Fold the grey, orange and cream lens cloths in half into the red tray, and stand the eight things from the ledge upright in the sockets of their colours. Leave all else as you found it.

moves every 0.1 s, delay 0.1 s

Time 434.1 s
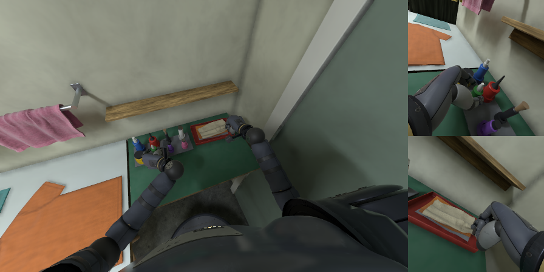C554 R533645368481591537473459587000t521544580i518548624m506544574r490540566l477539559e579630258 L439647335483555582598499521013t515473624i515436626m507455563r490457556l478458551e427631236

L500504500
L500504500
L500505500
L500505500
L500504500
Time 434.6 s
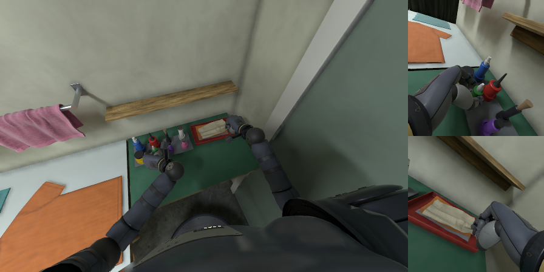C554 R533645368481591537473459587000t521544580i518548624m506544574r490540566l477539559e579630258 L439650335483555582598499521013t514473624i515436626m507455563r490457556l478458551e428631236

L500504499
L500504499t502490497i501510497
L500504500
hold
hold
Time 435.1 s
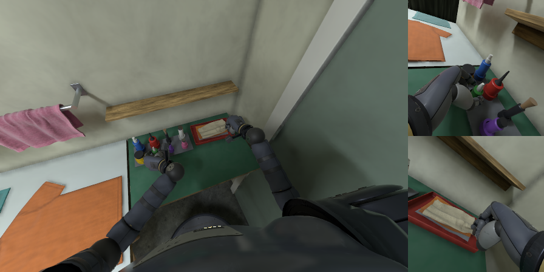C554 R533645368481591537473459587000t521544580i518548624m506544574r490540566l477539559e579630258 L439652335483554582598499521013t515473624i515436625m507455563r490457556l478458551e428631236

hold
Lt500495499i500505499
Lt500499500i500500501
Lt500501500i500498500
Lt500503500i500498500
Lt500504500i500497499
Lt500506500i500492500m500500502r500501502l500501501
Lt500503500i500493500m500501506r500502504l501502505
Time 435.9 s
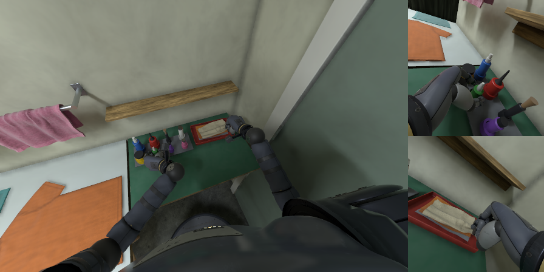C554 R533645368481591537473459587000t521544580i518548624m506544574r490540566l477539559e579630258 L439652335483555582598499521017t515476624i515433626m507455563r490457556l478458551e428631236

Lt500502500r500501503l500501503
Lm500500506r500501506l501502505
Lm500500505l501501504
Lm500501505r500501505
Lr500500502l500500502
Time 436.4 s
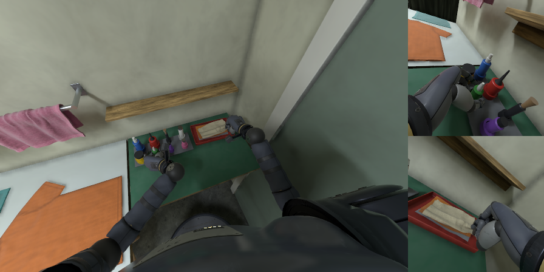C554 R533645368481591537473459587000t521544580i518548624m506544574r490540566l477539559e579630258 L439652335483555582598499521024t515480624i515426626m507456571r490459563l479461557e428631236

Lr500500502
hold
hold
L501499495
L502497490
L503495485
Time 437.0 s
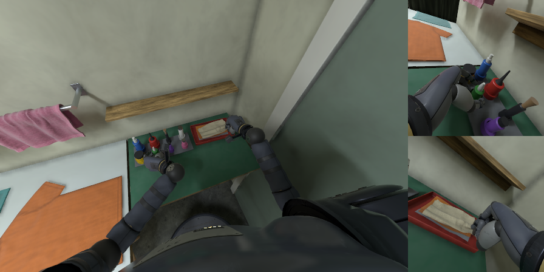C554 R533645368481591537473459587000t521544580i518548624m506544574r490540566l477539559e579630258 L439652334483555582598499521024t515480624i515426626m507457574r490460566l478461559e428631235

L504493483
L505491481e507503481
L504490482e508503481
L503491485
L501492490
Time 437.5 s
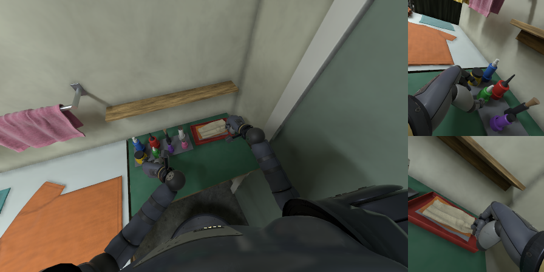C554 R533645368481591537473459587000t521544580i518548624m506544574r490540566l477539559e579630258 L441648325483555582598499521024t515480624i515426626m507457574r490460566l478461559e429633227

L501496495
hold
hold
hold
hold
R499496497 L499496497t500505501i500496500
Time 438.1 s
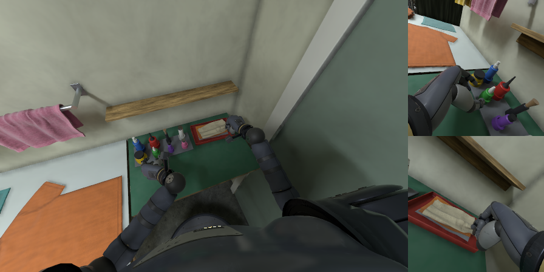C554 R533645368481591537473459587000t521544580i518548624m506544574r490540566l477539559e579630258 L442646323483555582598499521024t515480624i515426626m507457574r490460566l478461559e429633225

R499491494 L497491494t500513501i500488500
R499486491 L495485491t500520500i500480500e501500490
R498483488 L494482489t500522500i500477500e504501485
R497481485500501499500 L492480489501503501500t500520498i500483498e496499484
R497482482501502499500 L490481490503506501500i500489498
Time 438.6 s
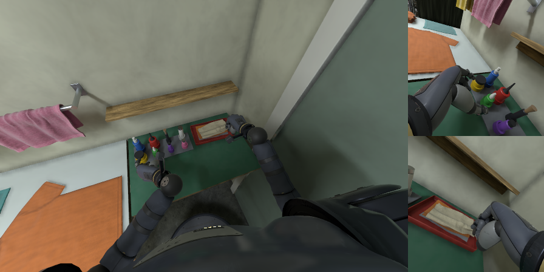C554 R532639364482591537473459587000t521544580i518548624m506544574r490540566l477539559e579630256 L440640319483555582598499520059t515504625i515402625m507457574r490460566l478461559e430633221

R496483481501503499500 L487482490504507501500
R495483480501503498500 L487483491504508500500
R494484480501503498500 L487484492503509501500t500501500
R495486480501503498500 L488486493503509501500
R496490483501503499500 L490490494503507501500
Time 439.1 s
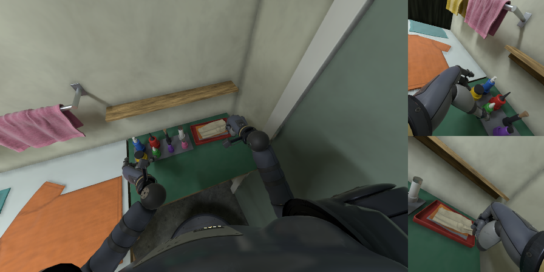C554 R530630354486591540477458588000t521544580i518548624m506544574r490540566l477539559e575632250 L433630314495549587600500506071t515512623i515395624m507457574r490460566l478461559e418629213

R497493488 L493493496503504500500
R498497494 L496496498501502500500
R500499498 L499498500500501500500
hold
hold
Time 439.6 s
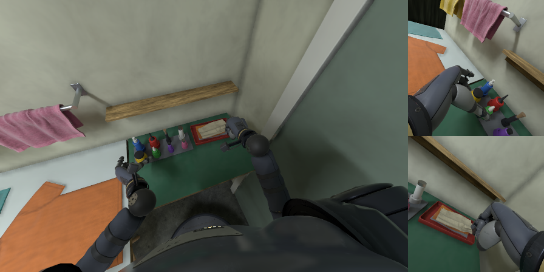C554 R529627349488591541478458588000t521544580i518548624m506544574r490540566l477539559e572632246 L431627313500547588600500500071t515512623i515395624m507457574r490460566l478461559e411626208

Ri500501500
Rt499500508i499509503m500500504r500500501
Rt498492529i499528505m499503521r500498513l501498506
Rt495467542i501542503m498525542r499510539l501500526
Rt495449533i503546497m499548543r498547553l497525546
Rt496455514i502530495m499557527r498565540l493560537
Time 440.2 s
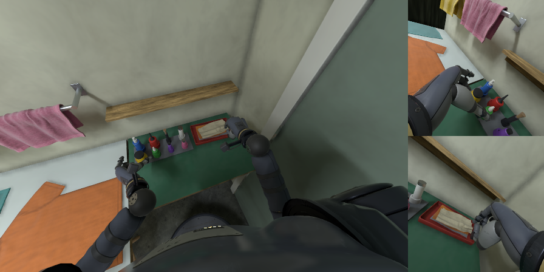C554 R529627349488591541478458588010t519536610i517574629m505548598r490538583l479536569e572632246 L431627313500547588600500500071t515512623i515395624m507457574r490460566l478461559e411626208

Rt498473500i503516496r499548516l493560516
Rt500489498m500519501r500522500l498540496
Rr500511498l500515494
Rr500508498l501506497
Rt500499500l501502499
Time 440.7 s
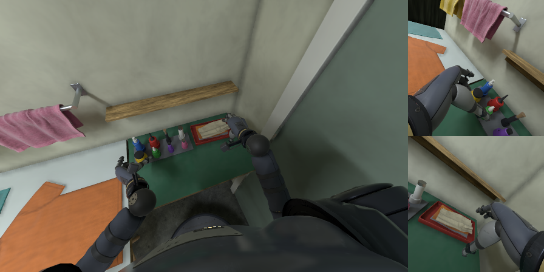C554 R529627349488591541478458588096t515489623i521603625m504606626r488602623l471602604e572632246 L431627313500547588600500500071t515512623i515395624m507457574r490460566l478461559e411626208

hold
hold
hold
Rl500501500
hold
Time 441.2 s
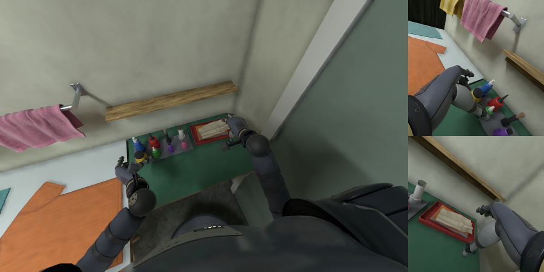C554 R529627349488591541478458588096t515488623i521603625m504606626r488607621l472604603e572632246 L431627313500547588600500500071t515512623i515395624m507457574r490460566l478461559e411626208

hold
hold
hold
hold
hold
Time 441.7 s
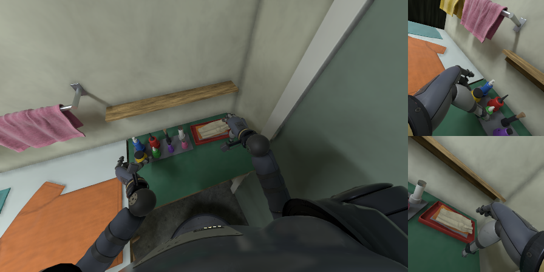C554 R529627349488591541478458588096t516488623i521603625m504606626r488607621l472603603e572632246 L431627313500547588600500500071t515512623i515395624m507457574r490460566l478461559e411626208

done
